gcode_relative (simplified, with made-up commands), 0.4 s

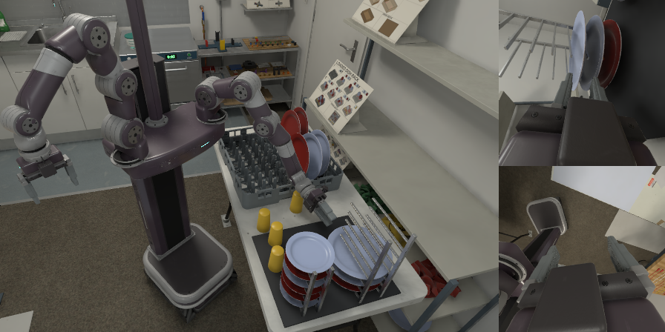R 127 -446 439, 0 -1 -100, 0 -100 1, 94. L 635 277 133, 94 -24 -22, -22 5 -97, 35. Base. Camera 955 -538 1083, -52 56 -65, 72 70 3

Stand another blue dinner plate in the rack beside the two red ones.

T1 G91 G1 X0.2 Y-0.1 Z0.0
T2 G91 G1 X35.4 Y-10.4 Z-6.9 A0.5 B-0.1 C0.0 S22.3
